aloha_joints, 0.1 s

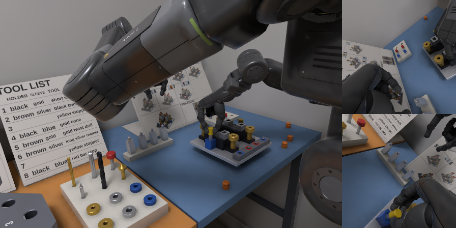R joints 30 16 -60 112 14 -81 35, 377 38 108, 2 -1 -100, 85 53 1, 8, tips 15 34 124, 24 57 126, 6 57 125, -10 43 56, -22 41 51. L joints 54 29 -41 77 78 -81 -45, 535 145 201, 0 0 -100, -26 96 0, 21, tips 15 -22 124, 15 -72 125, 6 -43 74, -10 -40 66, -21 -39 59. Torso joints 396. Base. Camera -187 456 425, 84 -42 -36, -46 -88 -4
[0.944, 0.512, -0.714, 1.347, 1.363, -1.414, -0.780, 0.22, 0.015, -0.022, 0.124, 0.015, -0.072, 0.125, 0.006, -0.043, 0.074, -0.010, -0.040, 0.066, -0.021, -0.039, 0.059, 0.529, 0.271, -1.041, 1.963, 0.238, -1.418, 0.603, 0.08, 0.015, 0.034, 0.124, 0.024, 0.057, 0.126, 0.006, 0.057, 0.125, -0.010, 0.043, 0.056, -0.022, 0.041, 0.051, 0.396, 0.000, 0.000, 0.000]

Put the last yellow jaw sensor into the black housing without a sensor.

[0.944, 0.512, -0.714, 1.347, 1.362, -1.414, -0.780, 0.21, 0.016, -0.022, 0.124, 0.015, -0.072, 0.125, 0.006, -0.043, 0.075, -0.010, -0.040, 0.066, -0.021, -0.039, 0.060, 0.520, 0.274, -1.045, 1.952, 0.230, -1.400, 0.602, 0.00, 0.018, 0.050, 0.119, 0.021, 0.046, 0.122, 0.006, 0.052, 0.123, -0.010, 0.043, 0.056, -0.021, 0.041, 0.051, 0.396, 0.000, 0.000, 0.000]
